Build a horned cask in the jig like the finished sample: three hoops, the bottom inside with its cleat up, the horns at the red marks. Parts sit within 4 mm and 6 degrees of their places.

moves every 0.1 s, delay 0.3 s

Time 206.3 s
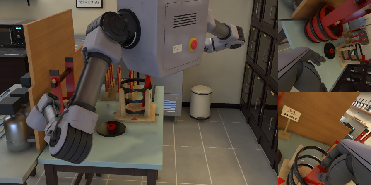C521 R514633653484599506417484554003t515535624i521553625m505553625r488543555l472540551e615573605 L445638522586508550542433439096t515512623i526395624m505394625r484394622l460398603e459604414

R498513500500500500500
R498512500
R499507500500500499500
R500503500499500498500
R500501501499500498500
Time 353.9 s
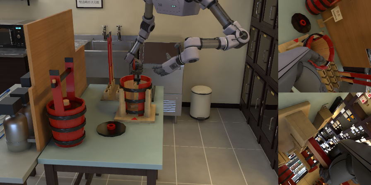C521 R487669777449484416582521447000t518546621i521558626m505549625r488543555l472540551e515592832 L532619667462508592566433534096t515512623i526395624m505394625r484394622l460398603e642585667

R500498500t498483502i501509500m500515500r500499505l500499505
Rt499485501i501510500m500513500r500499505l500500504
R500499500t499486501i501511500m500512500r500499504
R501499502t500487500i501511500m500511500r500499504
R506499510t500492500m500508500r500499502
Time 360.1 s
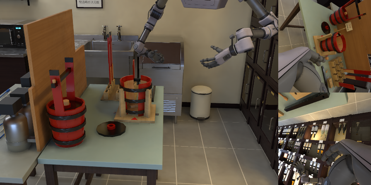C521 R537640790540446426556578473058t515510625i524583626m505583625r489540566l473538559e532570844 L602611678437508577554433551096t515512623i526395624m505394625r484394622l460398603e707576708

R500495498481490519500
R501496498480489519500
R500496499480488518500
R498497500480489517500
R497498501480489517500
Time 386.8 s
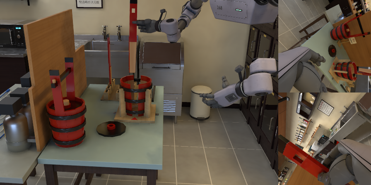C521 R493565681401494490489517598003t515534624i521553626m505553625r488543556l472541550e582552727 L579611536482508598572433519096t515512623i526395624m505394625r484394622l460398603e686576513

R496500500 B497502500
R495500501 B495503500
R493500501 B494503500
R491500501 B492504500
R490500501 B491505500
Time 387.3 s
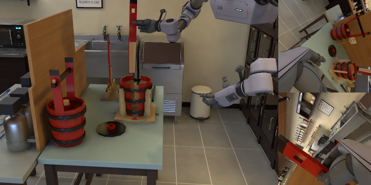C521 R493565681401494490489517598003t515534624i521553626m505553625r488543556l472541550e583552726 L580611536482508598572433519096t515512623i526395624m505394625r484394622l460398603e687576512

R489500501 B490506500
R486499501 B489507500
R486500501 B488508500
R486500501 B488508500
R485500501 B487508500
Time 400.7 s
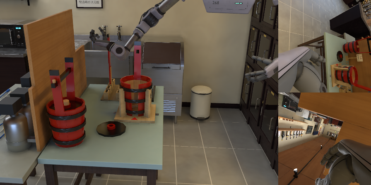C521 R431585730467414540409540510032t515523624i523570626m505571625r489540566l473538559e519567743 L645611614420509560540433563096t515512623i526395624m505394625r484394622l460398603e739576670

R503507504492502502500
R507514509484504504500
R509522511478504506500
R509528512475505508500
R509531512474506508500
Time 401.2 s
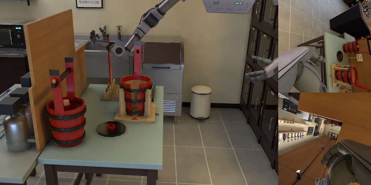C521 R432587732470417548408539509032t515523624i523570626m505571625r489540566l473538559e519568742 L645611614420508560540433563096t515512623i526395624m505394625r484394622l460398603e739576669

R508531512474506509500
R508530513474505509500
R508529513474505510500
R509529514475506510500
R508529514475506510500
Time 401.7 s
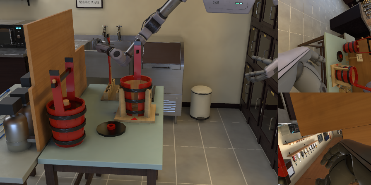C521 R437603740487446583404527502032t515523624i523570626m505571625r489540566l473538559e522576734 L645611614420508560540433563096t515512623i526395624m505394625r484394622l460398603e739576669

R508529516475505512500
R508526516477505512500
R507522515480505510500
R504516512484503508500
R502508507491502504500
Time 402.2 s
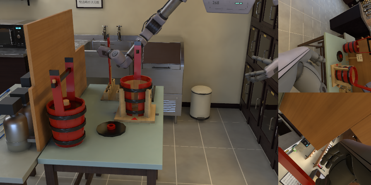C521 R442621749503489599400508504032t515523624i523570626m505571625r489540566l473538559e523578732 L645611614420508560540433563096t515512623i526395624m505394625r484394622l460398603e739576669

R501502503497501501500
hold
hold
R502501512t500501500i500498500m500498500
R504503523500499500500t500505500i499494500m500495500
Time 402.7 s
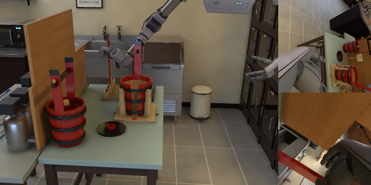C521 R444628753507509599400500507032t515523624i523570626m505571625r489540566l473538559e523576736 L645611614420508560540433563096t515512623i526395624m505394625r484394622l460398603e739576669

R504503528m500495500
R502502524t500504500i499494500m500495500
R500501514t500504500i499494500m500495500
Rt500504500i499494500m500495500
R501500500t500504500i499494500m500495500
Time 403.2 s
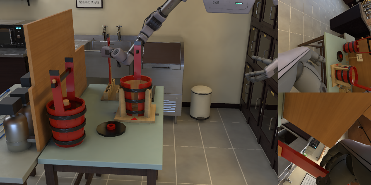C521 R446629763506509599400500506023t515527624i522565626m505566625r489540566l473538559e524573741 L645611614420508560540433563096t515512623i526395624m505394625r484394622l460398603e739576669

Rt500504500i499494500m500494500
Rt500504500i499494500m500494500
Rt500504500i499494499m500494499
Rt500499500i500498499m500494500
Rt500506498i500494498m500497499
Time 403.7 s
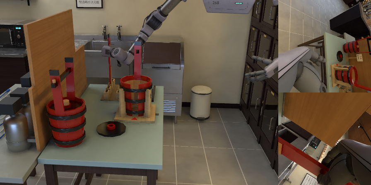C521 R446629765506509599400500506010t515532624i521556626m505558626r489540566l473538559e524572743 L645611614420508560540433563096t515512623i526395624m505394625r484394622l460398603e739576669

Rt502523491i499488495m500492495r500500498l500500498
Rt504537483i498482492m500486491r500500497
Rt505540479i498479490m500484489l500500497
Rt506538480i498478490m500483490r500500497
Ri498478489r500500497l500500498
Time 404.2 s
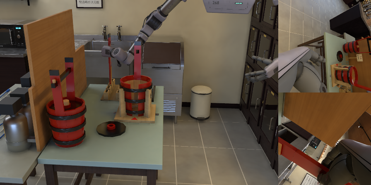C521 R446629765506509599400500506005t515534624i521553626m505553625r489540565l473538558e524572743 L645611614420508560540433563096t515512623i526395624m505394625r484394622l460398603e739576669

R500494500i498477489l500500498
R499481500r500500497l500500498
R499471501
R499467501r500501497l500501498
R495467497
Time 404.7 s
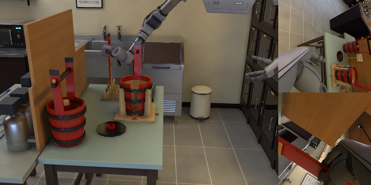C521 R446627765506509599400500506003t515535624i521554626m505554625r489540561l473538555e524571744 L645611614420509560540433563096t515512623i526395624m505394625r484394622l460398603e739576669

R486469491
R478471483r500501498l500501498
R474471472
R474471463
R480472459
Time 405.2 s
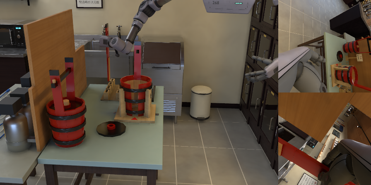C521 R442610762506509599400500506003t515535624i521554626m505554625r488541557l473539553e513552751 L645611614420508560540433563096t515512623i526395624m505394625r484394622l460398603e739576669

R488472457
R492471454
R497473454
R501474453501498500500
R504475453501494500500
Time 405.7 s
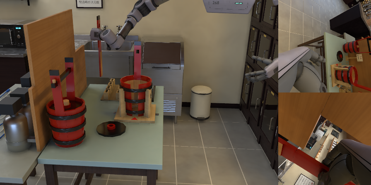C521 R431594741506509599400500506003t515535624i521554626m505554625r488542556l472539551e505550742 L645611614420508560540433563096t515512623i526395624m505394625r484394622l460398603e739577670

R507475453500489499500
R510476454500485499500
R512477453501482499500
R514478454501482499500
R516478454501481499500
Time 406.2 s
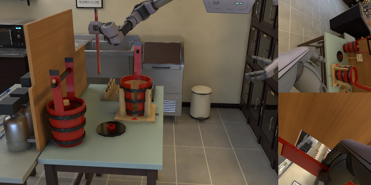C521 R433580714494510599400501494003t515535624i521554626m505554625r488542556l472539551e504556733 L645611614420508560540433563096t515512623i526395624m505394625r484394622l460398603e739577670

R518479453501481498500
R520481453501480498500
R521482454501480499500
R522483455501481499500
R525485455501481499500
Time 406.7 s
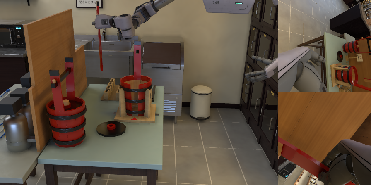C521 R441568688460509591409504459003t515535624i521554626m505554625r488542556l472539551e505559731 L645611614420508560540433563096t515512623i526395624m505394625r484394622l460398603e739577670

R527486455501480499500
R528488457501480499500
R530491458501481499500
R533494459501481499500
R536497461502480499500
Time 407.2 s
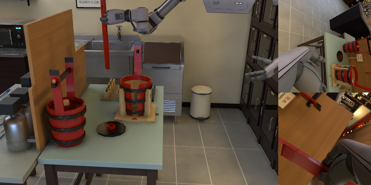C521 R454559663430509570430506429003t515535624i521554626m505554625r488542556l472539551e515575721 L645611614420508560540433563096t515512623i526395624m505394625r484394622l460398603e739577670

R539502465502480499500
R542508470501480500500
R544515476501480500500
R546524485501480499500
R541527495501482499500
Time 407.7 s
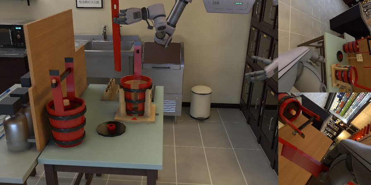C521 R473556641409509541460509409003t515535624i521554626m505554625r488542556l472539551e537593705 L645611614420508560540433563096t515512623i526395624m505394625r484394622l460398603e739577670

R532526503501485500500
R522520505501489500500
R510511503501494500500t506536481i498476488r500501500l500501500
hold
hold
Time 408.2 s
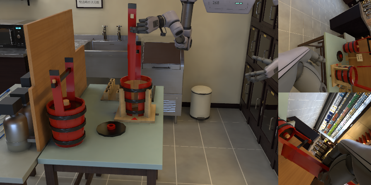C521 R494568636401509511490512401003t515535624i521554626m505554625r488542556l472539551e570600713 L645611614420508560540433562096t515512623i526395624m505394625r484394622l460398603e739577669

hold
hold
hold
R500501500
hold
hold
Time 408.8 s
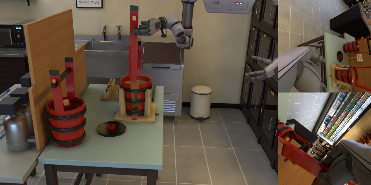C521 R495570636401509508493512401003t515535624i521554626m505554625r488543556l472540551e573600718 L645611614420508560540433563096t515512623i526395624m505394625r484394622l460398603e739576669

hold
R499501500500498499500
R499503500500497498500
R499503501500496498500
R500503501500496499500
R499503501501497499500
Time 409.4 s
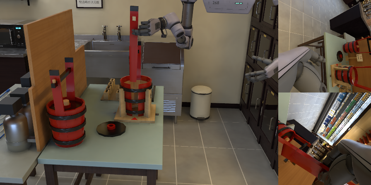C521 R495570636401509507495512401003t515535624i521554626m505554625r488543556l472540551e572600719 L645611614420509560540433563096t515512623i526395624m505394625r484394622l460398603e739576669

R499503500501497498500
R499502500501497499500
R500502501500497499500
R500502501500498499500
hold
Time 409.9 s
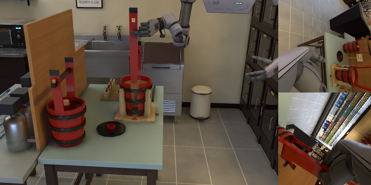C521 R495572636401512500501513401003t515535624i521554626m505554625r488543556l472540551e567598724 L645611614420509560540433563096t515512623i526395624m505394625r484394622l460398603e739576669

hold
hold
hold
hold
hold
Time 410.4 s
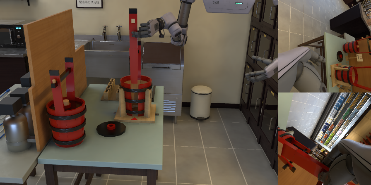C521 R495573636401513497504513401003t515535624i521554626m505554625r488543556l472540551e565597727 L645611614420508560540433563096t515512623i526395624m505394625r484394622l460398603e739576669

R500499500
hold
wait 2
R501500500
hold
R501500501
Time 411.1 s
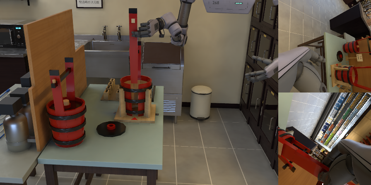C521 R494573636401513497504513401003t515535624i521554626m505554625r488543556l472540551e565597727 L645611614420508560540433563096t515512623i526395624m505394625r484394622l460398603e739576669

hold
hold
hold
R500499499
R500500499500501500500
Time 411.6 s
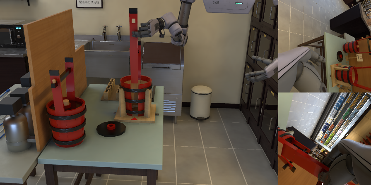C521 R495573636401513497504513401003t515535624i521554626m505554625r488543556l472540551e565597727 L645611614420508560540433563096t515512623i526395624m505394625r484394622l460398603e739576669

R500500499
R499502500500501500500
R499511501
R500520502
R501525502i498475487
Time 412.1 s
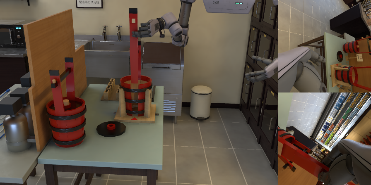C521 R495573636401513498503513401003t515535624i521554626m505554625r488543556l472540551e566598726 L645611614420508560540433563096t515512623i526395624m505394625r484394622l460398603e739576669

R501527502
R500532503
R500539504
R500545505
R501547504
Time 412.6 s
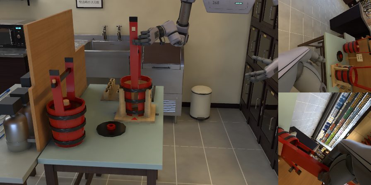C521 R495585637401513499503513401003t515535624i521554626m505554625r488543556l472540551e568596732 L645611614420509560540433563096t515512623i526395624m505394625r484394622l460398603e739576669

R500545504
R500543504
R500533504
R500522502
R500513501498500499500
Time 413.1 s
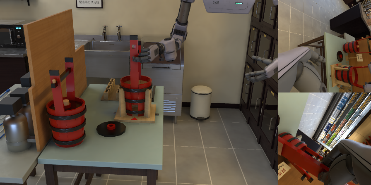C521 R495610639401513499502513401003t515535624i521554626m505554625r488543556l472540551e566593739 L645611614420509560540433563096t515512623i526395624m505394625r484394622l460398603e739577669

R500505500497500500500
R500505501
R500509501
R500513501501500499500
R500515501
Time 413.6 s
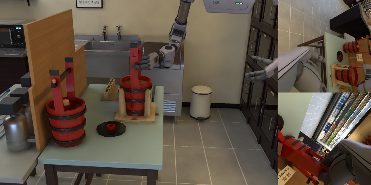C521 R495619640401513499503511401003t515535624i521554626m505554625r488543556l472540551e564592740 L645611614420508560540433563096t515512623i526395624m505394625r484394622l460398603e739576669

R500514501501500500500
R500513502
R500508501
hold
hold
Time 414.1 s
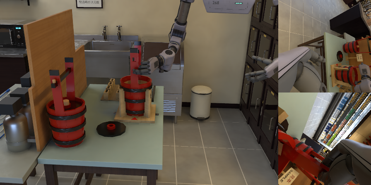C521 R495626641401513499502512401003t515535624i521554626m505553625r488543556l472540551e564593739 L645611614420508560540433563096t515512623i526395624m505394625r484394622l460398603e739576669

hold
Rt503519493i499487494m500491495
R500499500t501500500i500499500m500499500
Rt500499500i500501500m500501500
R500499500
R500498500t500500499i500501499m500501499
R502498500m500501500
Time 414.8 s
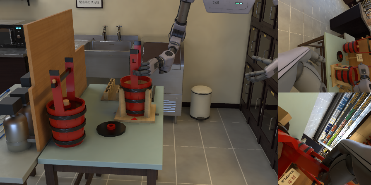C521 R495627641401513499503512401005t515534624i521554626m505554625r488543556l472540551e564593739 L645611614420508560540433563096t515512623i526395624m505394625r484394622l460398603e739576669

R513498500t500496500i500505500m500505500
R525499499500500499500t500493500i501512499m500509500r500498505l500499504
R528503495500502496500t500490501i501513500m500512500r500499505l501497505
R524507489499505492500t500490500i501512499m500512500r500499505l501498506
R515517478497510486500t500490500i501510500m500512500r500499505l500499504
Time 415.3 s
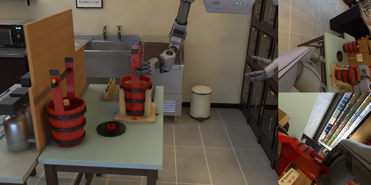C521 R498626641401513499503512401010t515532624i521557626m505557625r488543556l472540551e566593739 L645611614420508560540433563096t515512623i526395624m505394625r484394622l460398603e739576669

R506527470495514480500t500489500i501510500m500511500r500499505l500500503
R502531466494515477500t500489500i501511500m500511500r500499504l500500502
R502534466493515476500t500488500i501511500m500511500
R502534469491515478500t500490500i501510500m500510500l500500501
R502535470489515478500t500494500m500507500
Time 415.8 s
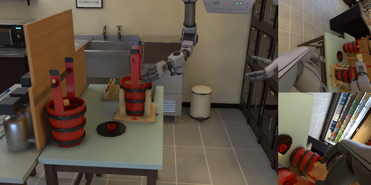C521 R508634633407534512491509401043t515517624i523575625m505575625r489541564l473538558e583598724 L645611614420508560540433563096t515512623i526395624m505394625r484394622l460398603e739577670

R502535472488515478500t500498500
R503536474487515479500t500501500
R505538476486515480500
R508538480485515481500
R514538487484515482500
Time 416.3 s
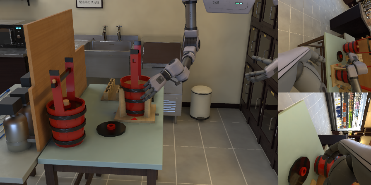C521 R511655617436572525465502406069t515504624i524588625m505588625r489540566l473538559e580601699 L645611614420508560540433563096t515512623i526395624m505394625r484394622l460398603e739576670

R518537493483515484500
R520530501485512487500
R519521506488510490500
R511510505493505494500
R504503502
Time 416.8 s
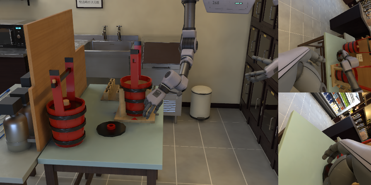C521 R518677607472595515439494421068t515506624i524588625m505588625r489540566l473538559e575600687 L645611614420508560540433563096t515512623i526395624m505394625r484394622l460398603e739576670

hold
R500500500
B501501499
B505502494
B512504484
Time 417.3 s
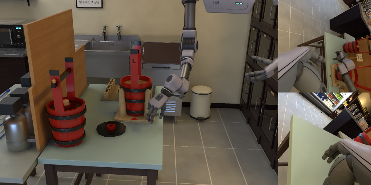C521 R524683608482598506431492428068t515506624i524588625m505588625r489540566l473538559e576600690 L645611614420508560540433563096t515512623i526395624m505394625r484394622l460398603e739576669

B522507473
B531510462
B539512452
B545514444
B550515437
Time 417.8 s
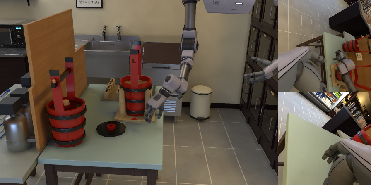C521 R520683608483598507428492431068t515505624i524588625m505588625r489540566l473538559e576600687 L641611609423508563543433561096t515512623i526395624m505394625r484394622l460398603e738576659

B555516430
B559516426
B562517423
B563518422
B560517425
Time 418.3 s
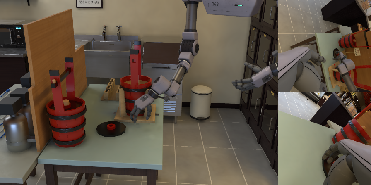C521 R501683608485598510415492449068t515506624i524588625m505588625r489540566l473538559e573600672 L619611581439508579555433550096t515512623i526395624m505394625r484394622l460398603e725577609

B559516426
B555515432
B550515437
B543513445
B536511454
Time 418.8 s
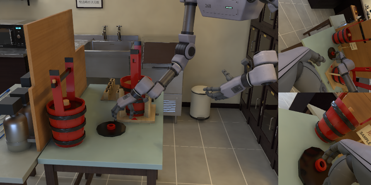C521 R476683614488598514403492475068t515506624i524588625m505588625r489540566l473538559e564600655 L582611554464508593567433532096t515512623i526395624m505394625r484394622l460398603e691577551

B530509463
B521507474
B511504485
hold
hold
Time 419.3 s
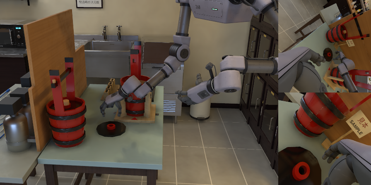C521 R461683622491598516400492495068t515506624i524588625m505588625r489540566l473538559e555600645 L553611543484508598572433518096t515512623i526395624m505394625r484394622l460398603e659577518

hold
hold
R501505489495503498500
R503510480490505495500
R503513478489505495500
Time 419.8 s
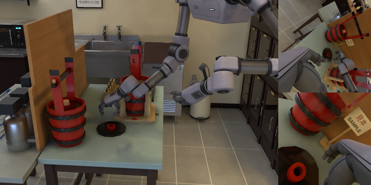C521 R460683624492598517400492498068t515505624i524588625m505588625r489540566l473538559e554600644 L549611542486508599572433516096t515512623i526395624m505394625r484394622l460398603e655576514

R503515482490505496500
R502509490494503498500
hold
hold
hold
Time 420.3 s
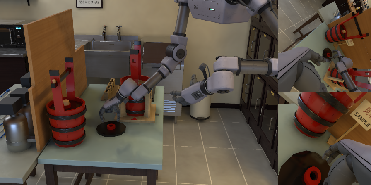C521 R461688615499600502400499506068t515506624i524588625m505588625r489540566l473538559e550599640 L549611542486508599572433516096t515512623i526395624m505394625r484394622l460398603e655576514

hold
hold
R500501501
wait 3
R500508500t500505500i500496500m500497500
R501515500500501500500t500506500i499494500m500495500
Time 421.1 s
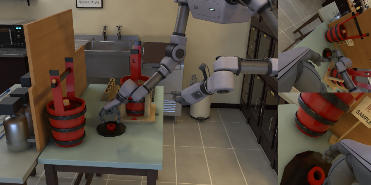C521 R462689614500600500400500507068t515506624i524588625m505588625r489540566l473538559e550599639 L549611542486508599572433516096t515512623i526395624m505394625r484394622l460398603e655576514

R501517500t500506500m500495500
R500515499t500505500i499495500m500495500
R500509500t500505500i500495500m500495500
Ri500495500m500495500
Rt500504500i500495500m500495500
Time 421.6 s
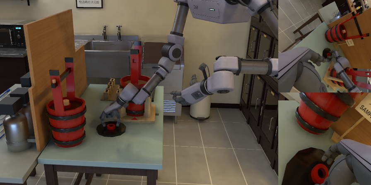C521 R462695614500600501400500508057t515511624i524583625m505584625r489540566l473538559e545598639 L549611542486508599572433516096t515512623i526395624m505394625r484394622l460398603e655576514

Rt500504500i500495500m500495500
Ri500495500m500495500
Rt499504500i500495500m500495500
Ri500495500m500495500
Rt500499500i500500501m500499500
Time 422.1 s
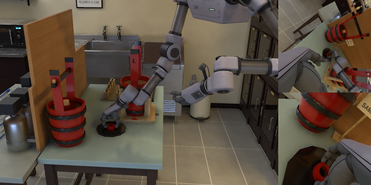C521 R462697614500600500400500508043t516517624i523575625m505576625r489540566l473538559e543597639 L549611542486508599572433516096t515512623i526395624m505394625r484394622l460398603e655576514

Rt501514498i500494499m500494498r500500499l500500499
Rt503529492i499487496m500488495r500500497l500500497
Rt504541486i498480494m500482493
Rm500482493r500500497
R498493501t504539485i498479494m500480493r500500497l500500498
